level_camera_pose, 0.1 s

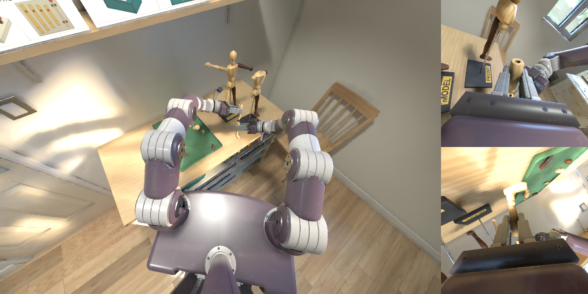R 109 691 560, -83 43 36, -53 -37 -77, 19. L 106 600 605, 95 29 11, 22 -38 -90, 24. Base. Camera 801, 0 86 52, 100 0 0
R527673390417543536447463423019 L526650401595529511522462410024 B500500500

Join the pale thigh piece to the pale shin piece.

R527671391417544535448463423000 L526650401595529511522462410000
